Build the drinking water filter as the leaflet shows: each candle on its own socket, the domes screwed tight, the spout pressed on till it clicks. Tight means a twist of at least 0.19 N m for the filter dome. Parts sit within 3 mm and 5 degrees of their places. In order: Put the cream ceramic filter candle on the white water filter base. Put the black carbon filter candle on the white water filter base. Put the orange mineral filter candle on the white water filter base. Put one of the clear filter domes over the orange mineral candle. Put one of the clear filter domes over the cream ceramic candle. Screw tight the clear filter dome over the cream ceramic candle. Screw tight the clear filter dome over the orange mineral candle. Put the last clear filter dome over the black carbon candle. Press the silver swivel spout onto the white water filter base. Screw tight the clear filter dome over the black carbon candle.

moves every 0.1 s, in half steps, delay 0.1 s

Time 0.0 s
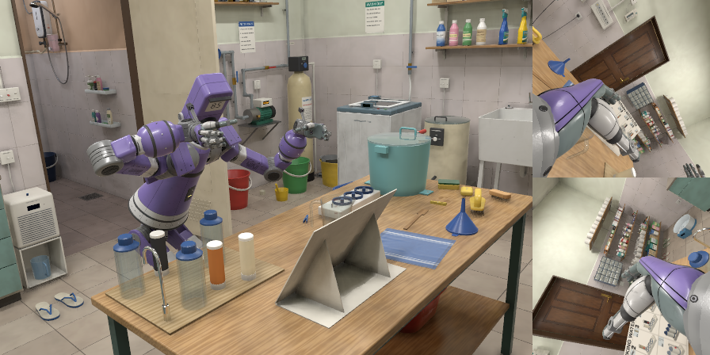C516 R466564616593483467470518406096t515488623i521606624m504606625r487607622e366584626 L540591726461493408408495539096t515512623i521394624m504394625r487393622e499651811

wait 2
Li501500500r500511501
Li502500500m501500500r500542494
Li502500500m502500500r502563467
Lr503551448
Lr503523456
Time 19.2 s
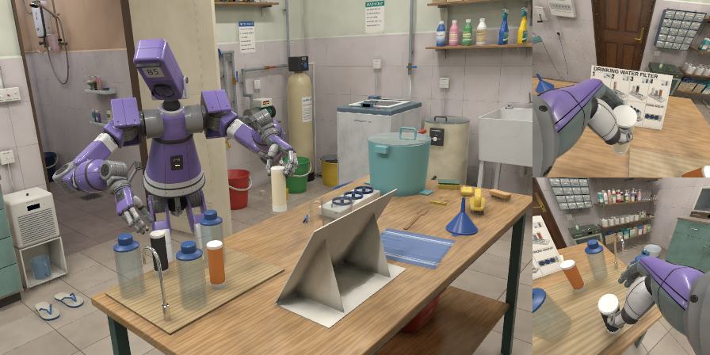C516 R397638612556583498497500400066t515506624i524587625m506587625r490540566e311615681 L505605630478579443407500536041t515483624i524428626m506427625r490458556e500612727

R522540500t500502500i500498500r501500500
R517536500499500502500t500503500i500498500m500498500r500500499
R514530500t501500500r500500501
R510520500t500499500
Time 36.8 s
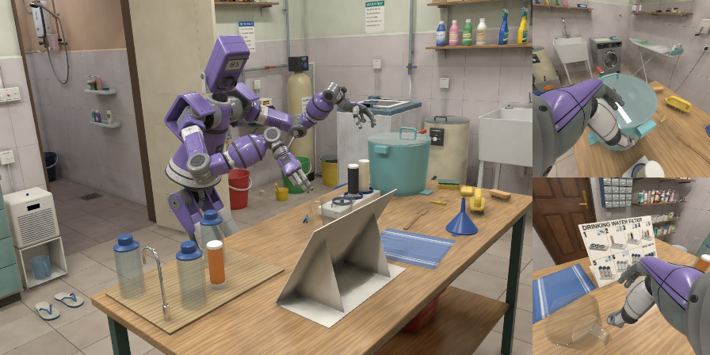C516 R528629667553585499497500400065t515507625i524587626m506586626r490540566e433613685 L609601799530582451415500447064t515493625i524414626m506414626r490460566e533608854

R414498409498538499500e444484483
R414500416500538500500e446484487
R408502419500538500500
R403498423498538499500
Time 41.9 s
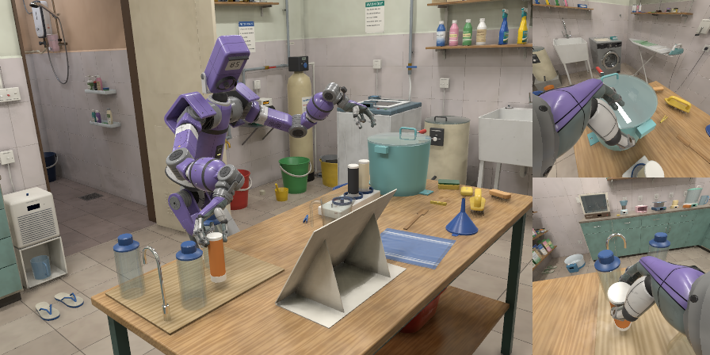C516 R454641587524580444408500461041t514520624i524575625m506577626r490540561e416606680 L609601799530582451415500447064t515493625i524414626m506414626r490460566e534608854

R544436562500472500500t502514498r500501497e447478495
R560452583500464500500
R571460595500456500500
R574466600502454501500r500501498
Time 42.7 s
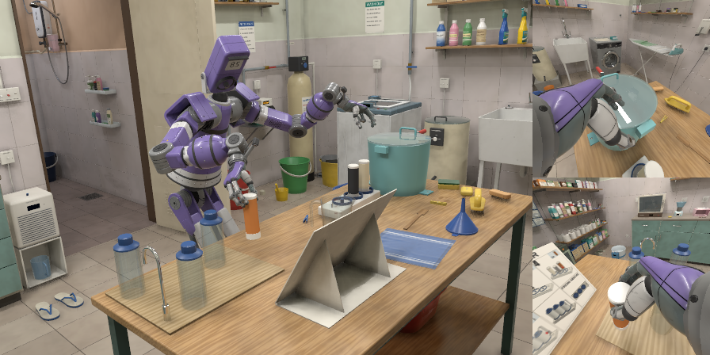C516 R482622622549580465442500418041t515520624i524575625m506577626r490542556e401599679 L609601799530582451415500447064t515493625i524414626m506414626r490460566e534608854

R603468576501452498500e541514497
R604468572500452500500e552516499
R601468575500452500500e556514500
R599466578501454498500e560510500
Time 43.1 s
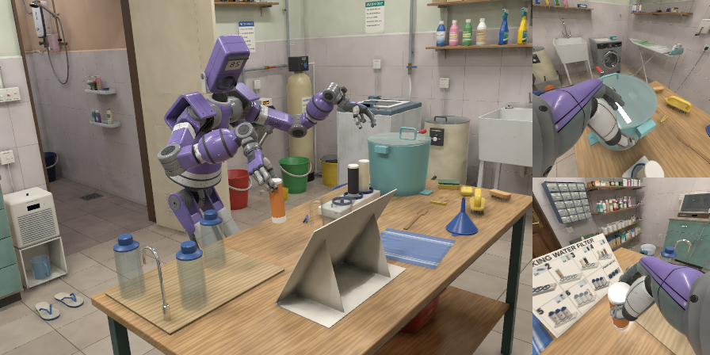C516 R503616638558580484474499403041t515520624i524575625m506577626r490543555e409602679 L609601799530582451415500447064t515493625i524414626m506414626r490460566e534608854

R595470585501454498500e561510503
R590468589500456500500e560506505
R583468594500456500500e561502506
R580470599501456498500e560502508
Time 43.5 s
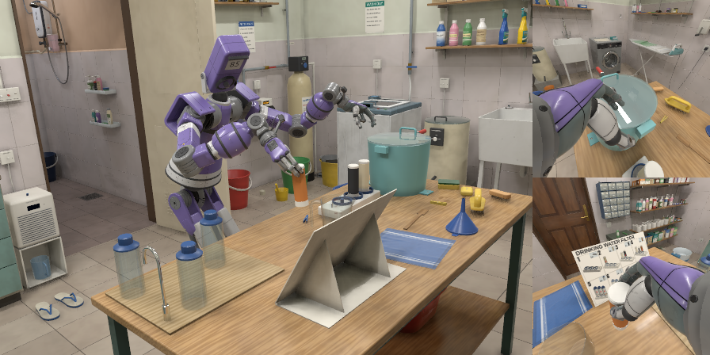C516 R521610655560580501502500400041t515520624i524575625m506577626r490543555e422603679 L609601799530582451415500447064t515493625i524414626m506414626r490460566e534608854

R572470600501458498500e558500511
R565470606500458500500e560498512
R561470613500456500500e559496514
R554472612501456498500e556496517
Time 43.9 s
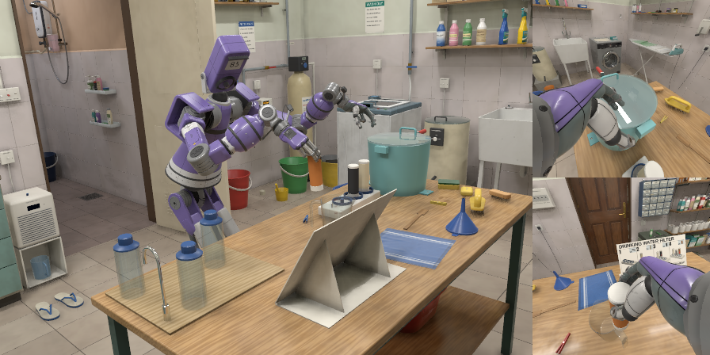C516 R539604680555580522537500407041t515520624i524575625m506577626r490543555e436603681 L609601799530582451415500447064t515493625i524414626m506414626r490460566e534608854

R550468615501456498500e557492520
R546470617500456500500e562490523
R550468615500456500500e565486525
R555468614501454498500
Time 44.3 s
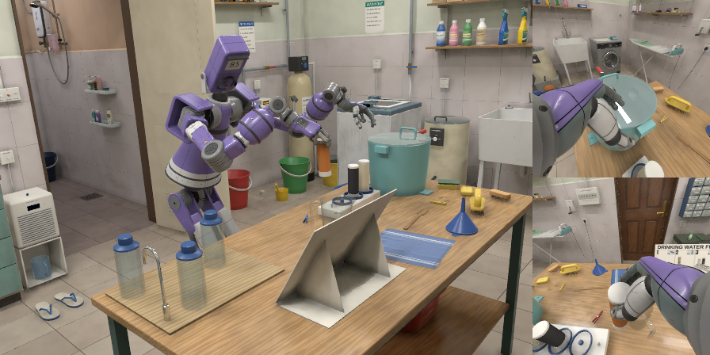C516 R549597705546580539565500424041t515520624i524575625m506577625r490543555e449602686 L609601799530582451415500447064t515493625i524414626m506414626r490460566e534608854

R566466609501454498500
R570470602500456500500
R572482593500458500500
R565500579501464498500
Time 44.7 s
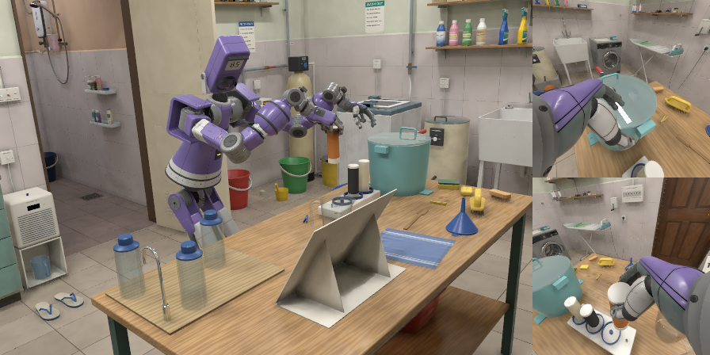C516 R563591729530580552587500450041t515520624i524575625m506576625r490543555e466597695 L609601799530582451415500447064t515493625i524414626m506414626r490460566e534608854

R546534556501474498500
R529570535501484498500
R514604515
R505620503e474562502
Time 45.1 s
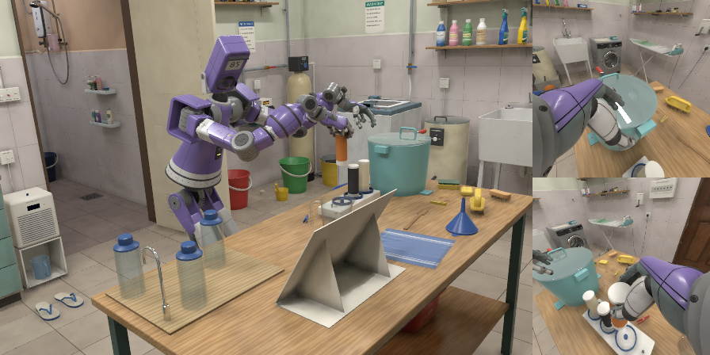C516 R571601740520580557594500466041t515520624i524575625m506576625r490543555e474598704 L609601799530582451415500447064t515493625i524414626m506414626r490460566e534608854

R500620500500500500500
R498604499
R498580499
R498552499
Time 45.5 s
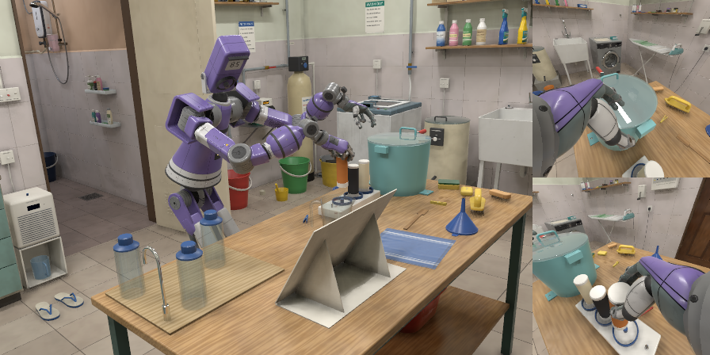C516 R572623740520580557594500466041t515520624i524575625m506576625r490543555e469610705 L609601799530582451415500447064t515493625i524414626m506414626r490460566e534608854

R498524499
hold
R500498500
hold
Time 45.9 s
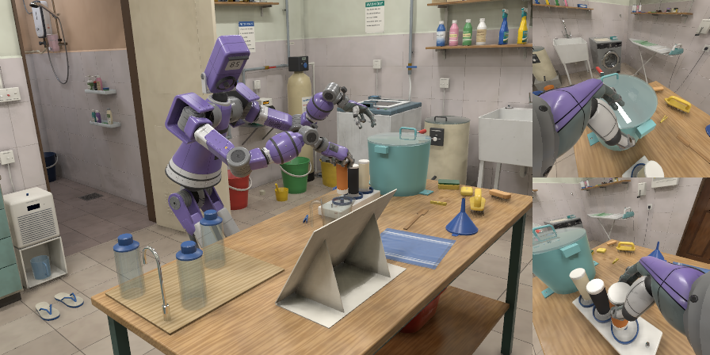C516 R571630740520580557594500466041t515520624i524575625m506576625r490543555e468614706 L609601799530582451415500447064t515493625i524414626m506414626r490460566e534608854

Rt502514497m500492497
hold
hold
R498502496
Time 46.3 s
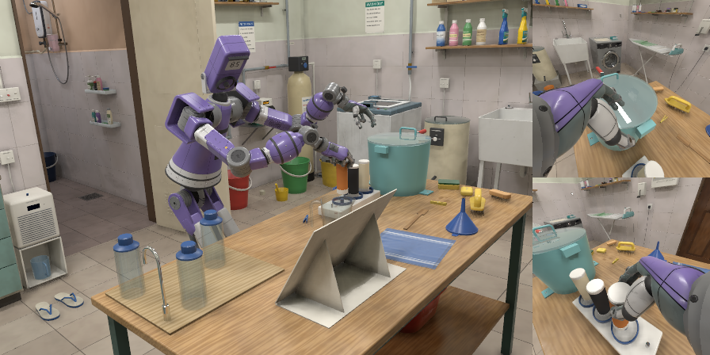C516 R571630740520580557594500466041t516520624i524575625m506576625r490543555e468614706 L609601799530582451415500447064t515493625i524414626m506414626r490460566e534608854

R497508493
R495516489
R495520487
R495524489
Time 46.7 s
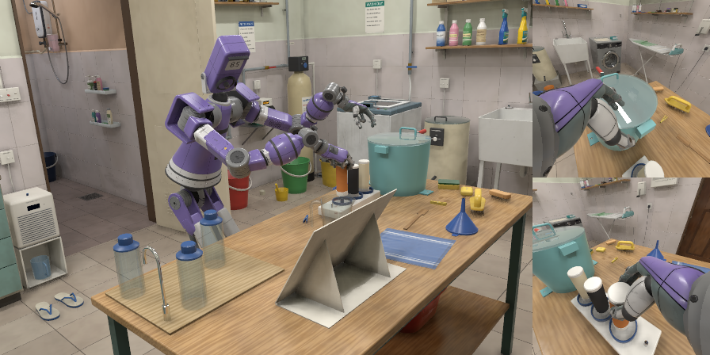C516 R571632739520580557594500466041t516520624i524575625m506576625r490543555e467615705 L609601799530582451415500447064t515493625i524414626m506414626r490460566e534608854

R496524495497500501500
R501522503494500501500
R504518508492500502500
R505514511491500503500
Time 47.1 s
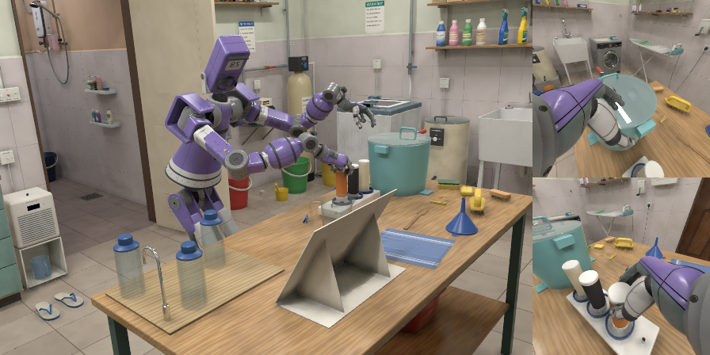C516 R571638738520581555594500466041t516520624i524575625m506576625r490543555e466616706 L609601799530582451415500447064t515493625i524414626m506414626r490460566e534608854

R504510512489500505500
R504508512492500504500
R504506508493500503500
hold
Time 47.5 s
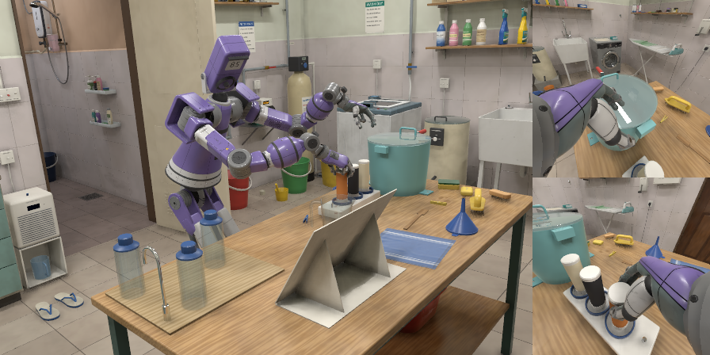C516 R571640740518585550594500466041t516520624i524575625m506576625r490543555e468616708 L609601799530582451415500447064t515493625i524414626m506414626r490460566e534608854

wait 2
Rt500507499i500497499m500496499
R499498502t499500500i500499500m500499500
R499496502t500499500i500501500m500501500
R500496500t500499500i500502500m500502500
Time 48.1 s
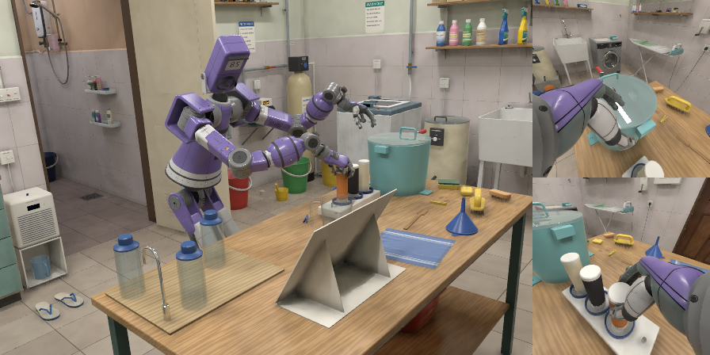C516 R572640741517586549594500466041t516519624i524575625m506576625r490543555e468616708 L609601799530582451415500447064t515493625i524414626m506414626r490460566e534608854

R499490497t501499500i500503500m500502500
R498484496t501498500i500503500m500503500
R496472492t500491500i500508500m500508500r500499504
R494462484t500490500i500508500m500508500r500499505
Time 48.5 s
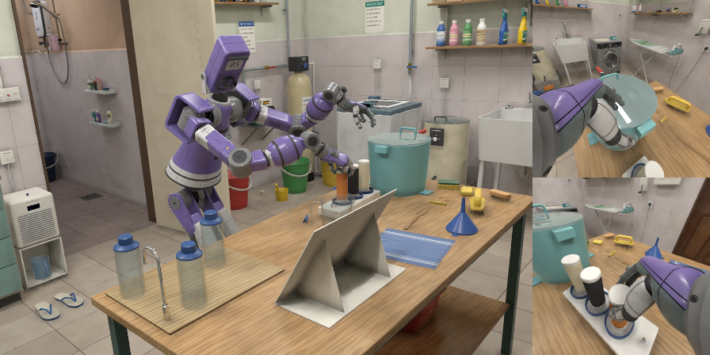C516 R571638740517586549594500466047t516517624i524578625m506579625r490543555e469615708 L609601799530582451415500447064t515493625i524414626m506414626r490460566e534608854

R487458466496502502500t499492500m500505500r500499506
R478464448493504503500r500499506e485474465
R466470426489504505500r500499505
R457480407485506507500t500501500r500499504
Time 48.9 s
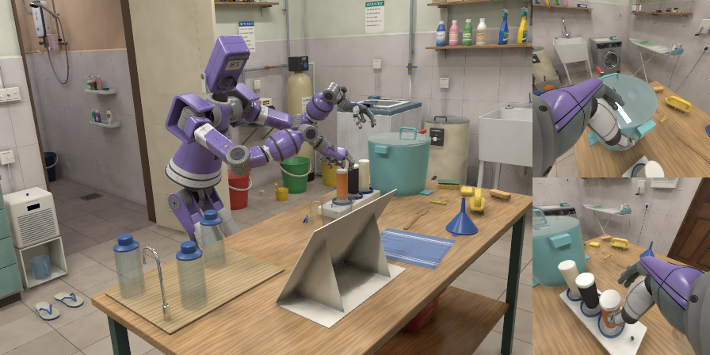C516 R569630734517587546594500465064t515507624i524586625m506586625r490541562e467611703 L609601799530582451415500447064t515493625i524414626m506414626r490460566e534608854

R452484397483508507500t500501500
R450488393483508507500
R450490390483508507500
R449490387482508509500m500499500
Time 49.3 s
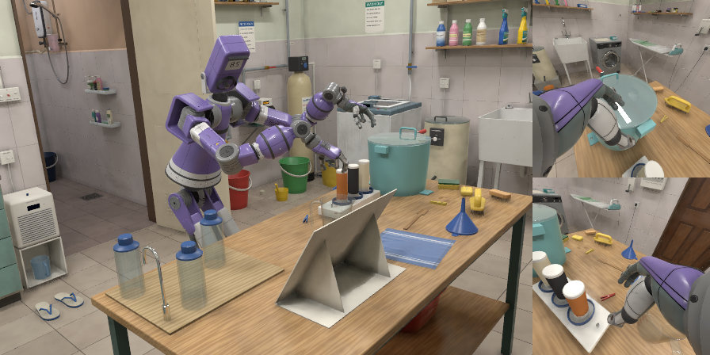C516 R559627712515593535592500460063t515508624i524586625m506586625r490540566e458607693 L609601799530582451415500447064t515493625i524414626m506414626r490460566e534608854

R450490390482508509500e457470463
R447488386482508509500
R449488387482508509500
R449490387483508510500
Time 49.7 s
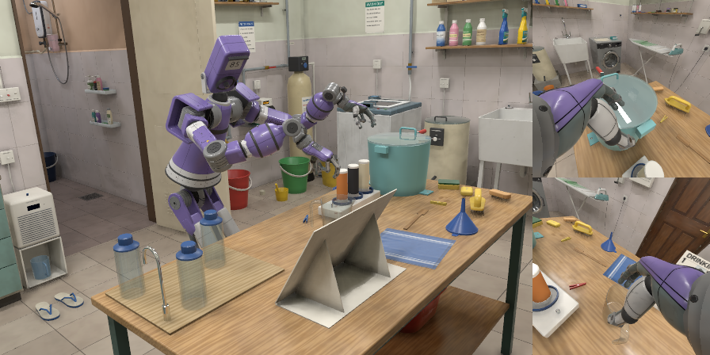C516 R548625688511597521589500454063t515508624i524586625m506586625r490540566e449601685 L609601799530582451415500447064t515493625i524414626m506414626r490460566e534608854

R449490387483508510500
R450490390483508510500
R456490399484508509500
R461490412485506507500
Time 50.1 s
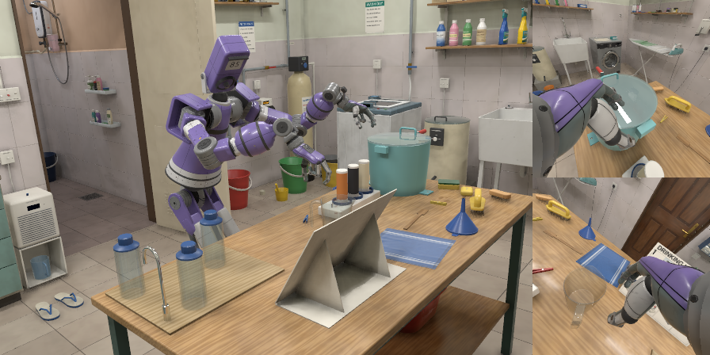C516 R538623666506599510587500450063t515508624i524586625m506586625r490540566e442597681 L609601799530582451415500447064t515493625i524414626m506414626r490460566e534608854

R471494434488504506500
R481496458492504504500
R490498479
hold
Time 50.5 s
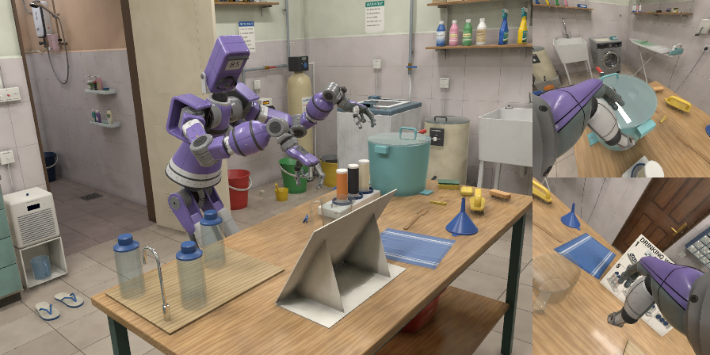C516 R530621648501600501584500446063t515508624i524586625m506586625r490540566e440594680 L609601799530582451415500447064t515493625i524414626m506414626r490460566e534608854

hold
hold
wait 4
B500498497
B500495491
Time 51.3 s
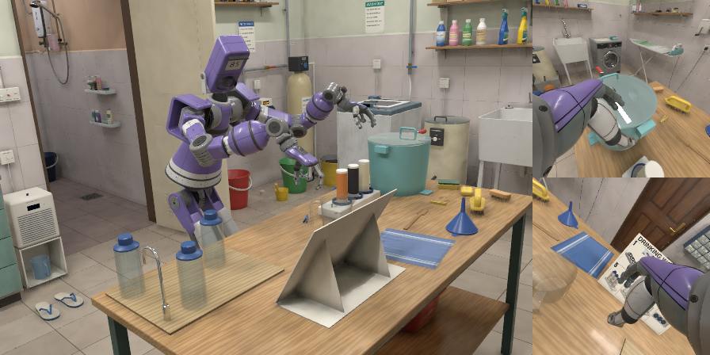C516 R529621647500600500584500446063t515508624i524586625m506586625r490540566e439594680 L609601799530582451415500447064t515493625i524414626m506414626r490460566e534608854

B501489481
B501483471
R498502496 B501478462
B500474454
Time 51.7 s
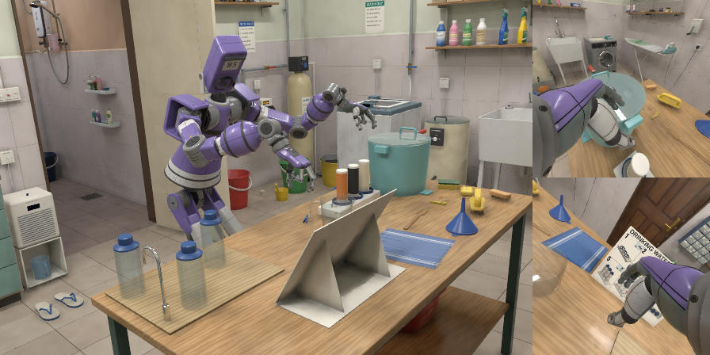C516 R520621639500600500581500442063t515508624i524586625m506586625r490540566e431594675 L607601787527582450412499452064t515493625i524414626m506414626r490460566e534608845

B500470447
B500467440
B500465437
B500463434
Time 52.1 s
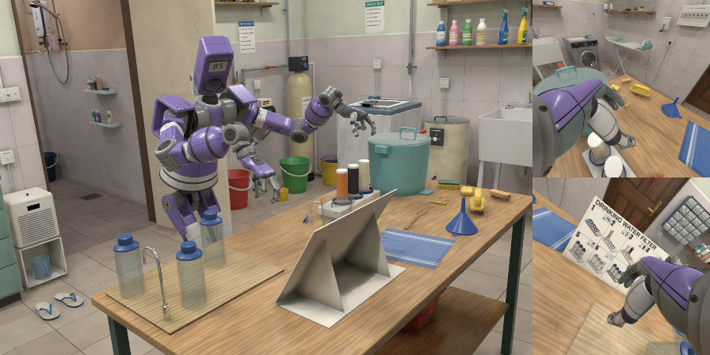C516 R488621616500600500571500430063t515508624i524586625m506586625r490540566e406594666 L597601749519582446406499465064t515493625i524414626m506414626r490460566e533608818

B500463436
B500463435
B500466439
B500468442
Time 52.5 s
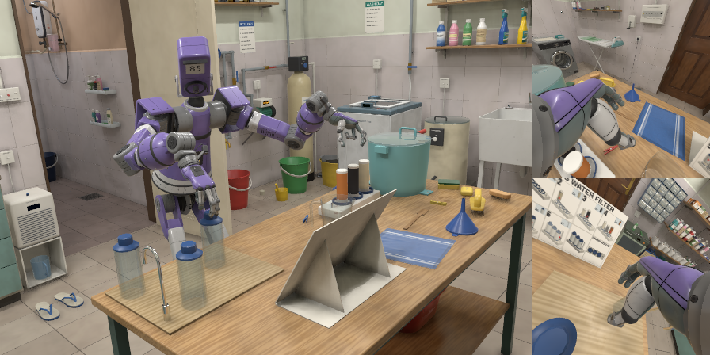C516 R442621595501600500557500418063t515508624i524586625m506586625r490540566e372594659 L575601704509582444401500484064t515493625i524414626m506414626r490460566e526608784

B500470447
B500475455
B501480464
B501485473
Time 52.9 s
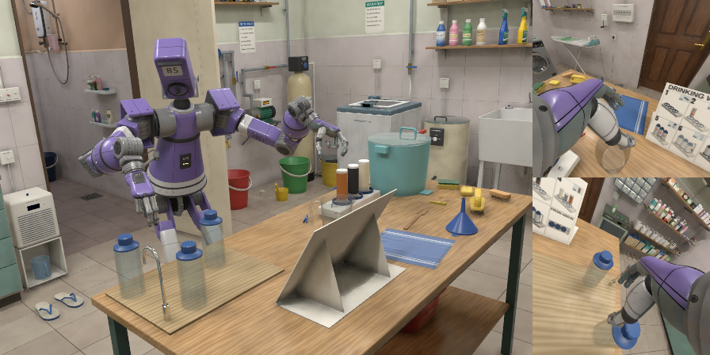C516 R403622584501600500543500410063t515508624i524586625m506586625r490540566e344594659 L551601671500582443400500500064t515493625i524414626m506414626r490460566e516608757

B501490482
B500495492
hold
hold
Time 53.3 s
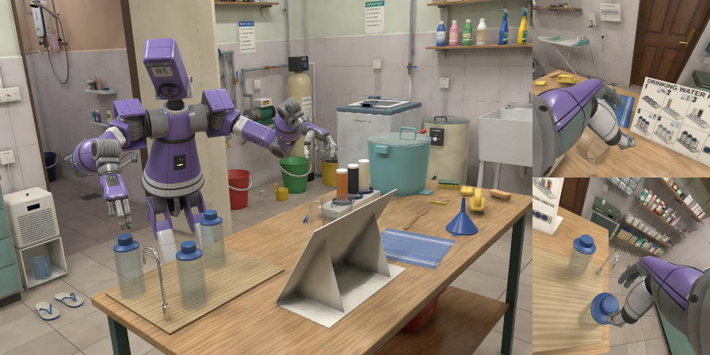C516 R388622581501600500538500407063t515508624i524586625m506586625r490540566e333594660 L541601660497582443400500506064t515493625i524414626m506414626r490460566e511608748

hold
hold
hold
hold
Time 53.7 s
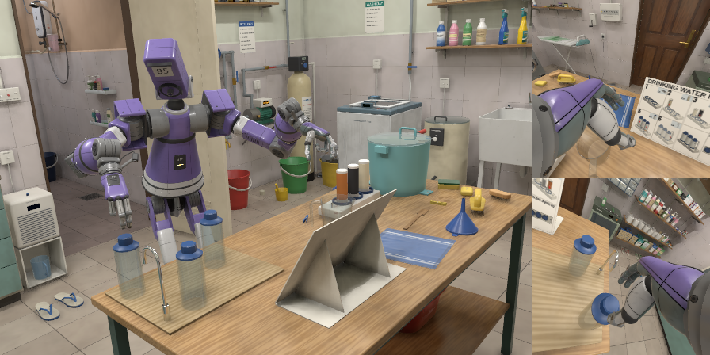C516 R389621582500600500538500407063t515508624i524586625m506586625r490540566e334594660 L542601660496582443400500505064t515493625i524414626m506414626r490460566e511608749

hold
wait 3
R498510499
R498522496t500502500i500498500m500498500
R498536496t500505500i500497500
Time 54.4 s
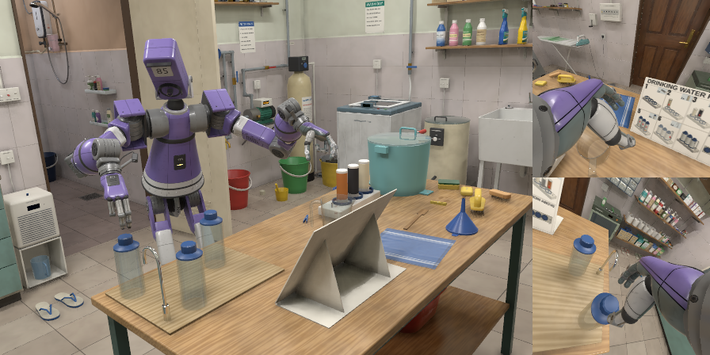C516 R388622582500600500538500407063t515508624i524586625m506586625r490540566e333594660 L541601660496582443400500506064t515493625i524414626m506414626r490460566e511608748

R498544496t500502500
R498546496t500503500m500498500
R498542499t500508500i499495500m500495500r500500498
R500528500t500502500i500498500m500499500r499500500
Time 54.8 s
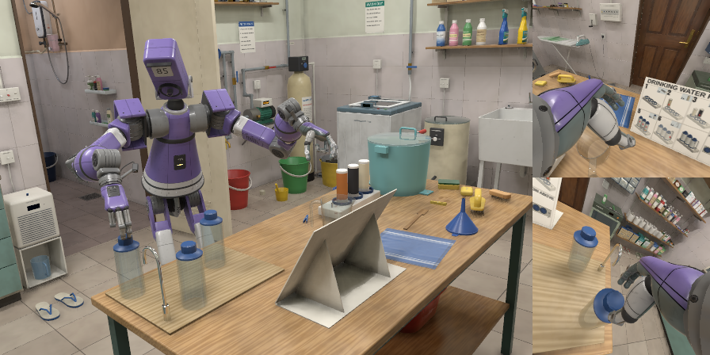C516 R388631581500600500538500407057t515511624i524583625m506583625r490540566e333598661 L541601660496582443400500506064t515493625i524414626m506414626r490460566e511608748

R500518500t500501500i500498500m500498500r500500501
R500508500t500504500i500495500m500495500r500500501
R500504500t500504500m500495500
R500502500t500504500i500495500m500495500
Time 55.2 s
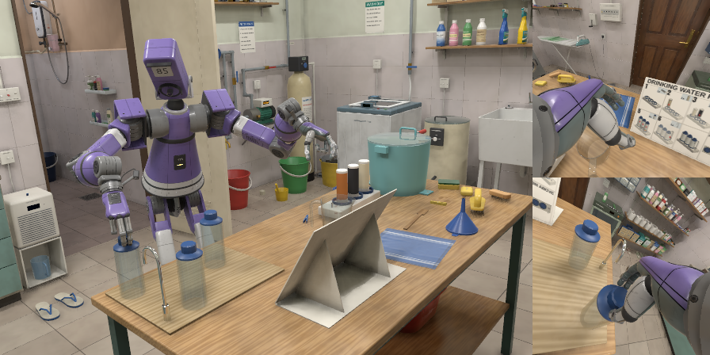C516 R388635581500600500538500407049t515515625i524579625m506580625r490540566e333600661 L541601660496582443400500506064t515493625i524414626m506414626r490460566e511608748

Rt500504500i500495500m500495500
Ri500495500
Rt500499500i500495500m500495500
Rt500504500i500499500m500499500
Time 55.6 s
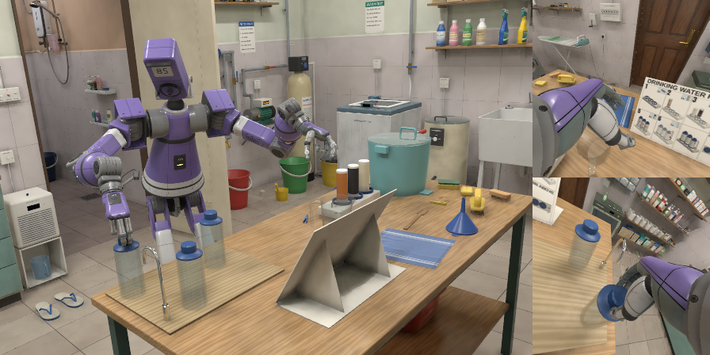C516 R388635581500600500538500407040t515519625i524573625m506574625r490540566e333600661 L541601660496582443400500506064t515493625i524414626m506414626r490460566e511608748

Rt501511498i499497499m500497499r500500498
Rt501519496i499495499m500495498r500500497 L498500499500502500500
Rt501518496i499492498m500492497r500500497 L485502494503510499500
Rt501518496i499490498m500490497r500500497 L467506487506520499500
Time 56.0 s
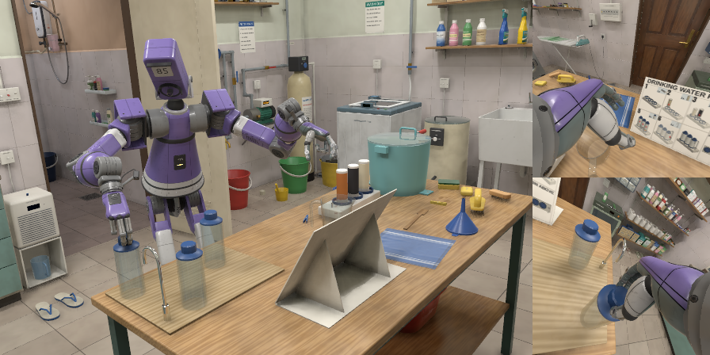C516 R388635581500600500538500407038t515521624i523573625m506573625r490540564e333600661 L541601660496582443400500506064t515493625i524414626m506414626r490460566e511608748

R500496500t501517496r500500497 L441514474511536498500
R500488500r500500497 L416520464516552494500
R505472506500498500500r500500497 L395522454518564491500t500498500i500501500m500502500
R511456515500494500500 L386522450518570491500t500500499i500500499m500501500
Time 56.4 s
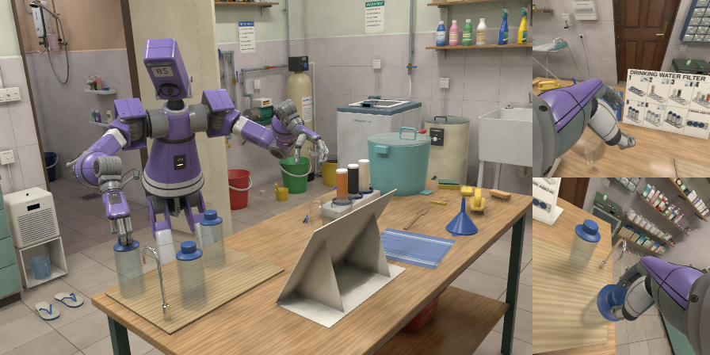C516 R388635581500600500538500407037t515521624i524572625m506573625r490540561e333600661 L529604655485586452405500531064t515493625i524414626m506414626r490460566e510609746

R523434530500488500500r500501497 L378524448520576489500t500498500i500501500m500502500
R532420542500484500500 L375524448517576485500t499500500m500499500
R538410551500482500500 L379524450514572483500
R542404556502480501500r500501499e505462489 L374526450513574482500t500501500m500499500e468488444
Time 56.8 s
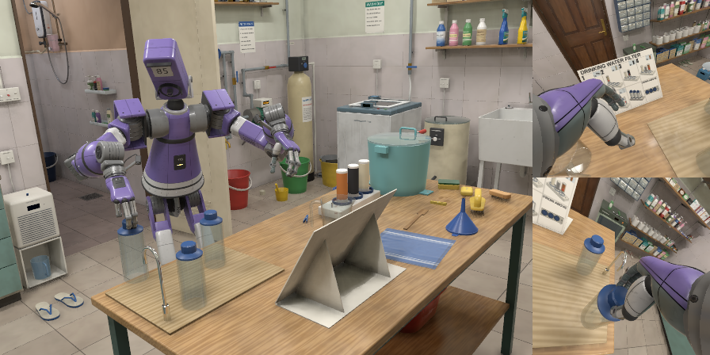C516 R392622586500600500544500410037t515521624i524572625m506573625r490541557e332596661 L504609646474594476433500575062t515491625i524415626m506415626r490460566e505608737

R542404556502478501500 L374526450508574481500e464486443
R543402557500478500500 L374524450505574479500i500499500
R545400558501478498500 L373524451501574477500
R542406556503478499500 L376526454500572478500
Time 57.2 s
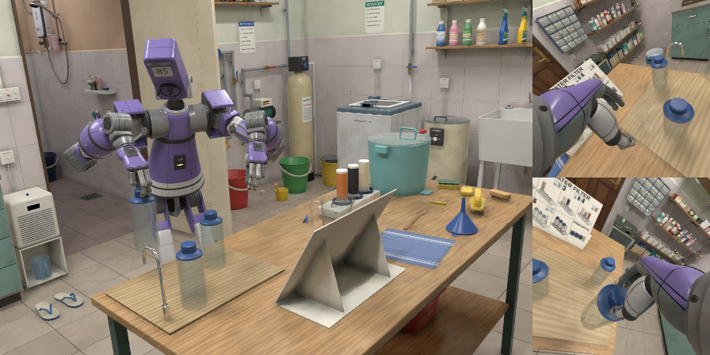C516 R401602598500600499558500418037t515521624i524572625m506573625r490542556e335588658 L477615635481598496483500598063t515492625i524415626m506414626r490460566e497605724

R538412551502480501500 L386524458496566481500
R534420545500482500500 L395522462495560482500
R525444534500488500500 L428516474496542488500i500501500
R516462523500492500500 L453510484496528492500
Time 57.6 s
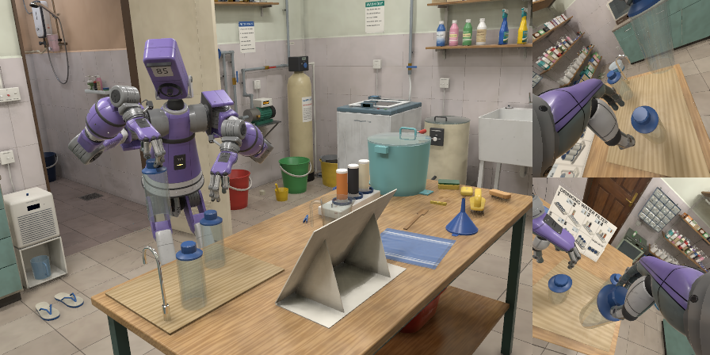C516 R409583609500600500569500428037t515521624i524572625m506573625r490542556e341580656 L453620627496600501532500595063t515492625i524414626m506414626r490460566e485602712

R508480510 L477504491
L492500497498504499500
hold
hold
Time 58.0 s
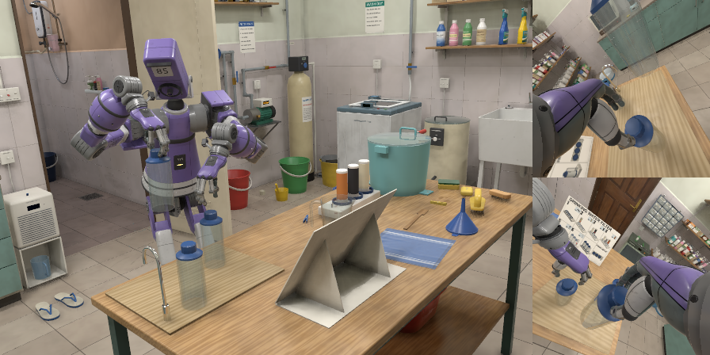C516 R412578612500600500572500430037t515521624i524572625m506573625r490542556e344577655 L446621624500600500544500590063t515492625i524415626m506414626r490460566e481601710

hold
hold
L503500499
L504502501
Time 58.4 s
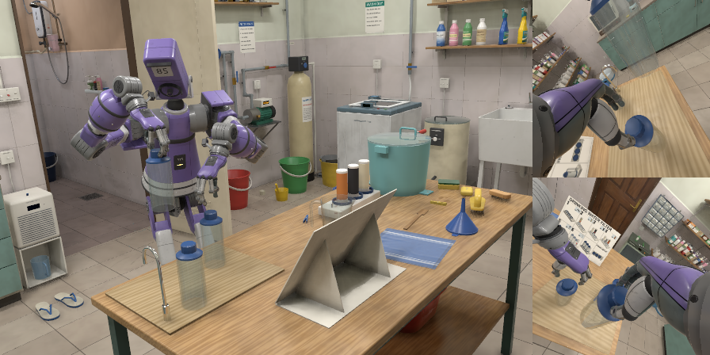C516 R412578612500600500571500430037t515521624i524572625m506573625r490542556e344577655 L446621624500600500544500590063t515492625i524415626m506414626r490460566e481602710

hold
hold
hold
L500510500
L500520500t500498500i500501500m500502500
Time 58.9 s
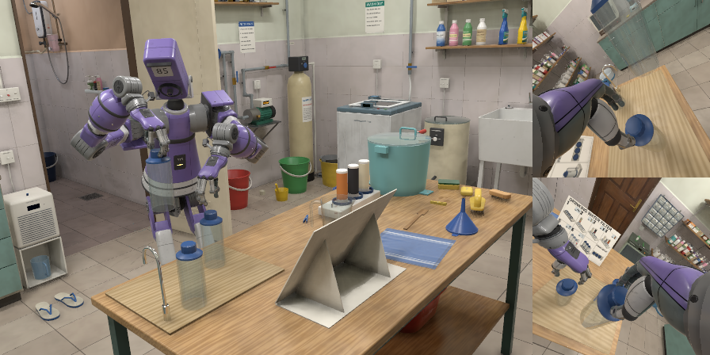C516 R412578612500600500571500430037t515521624i524572625m506573625r490542556e344577655 L447622624500600500544500590063t515492625i524415626m506414626r490460566e481602710

L500534500
L500544500t500492500i500503500m500504500r500500498
L499548502t500498500m500502500r499500500
L500542500t500495499m500503499r500500499
